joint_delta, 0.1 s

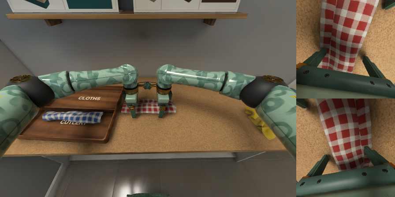R joints 97 20 -94 84 118 -98 5, 543 -65 836, -3 5 -100, 100 0 -3, 106. L joints 97 21 -94 85 118 -99 4, 543 73 836, -3 -4 -100, -100 0 3, 108. Torso joints 232. Base. Head 0 46. Camera 193 0 1267, 70 0 -72, 0 -100 0

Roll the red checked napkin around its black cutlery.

R497492502478504497487501 L497493502480504497487502 B500500500
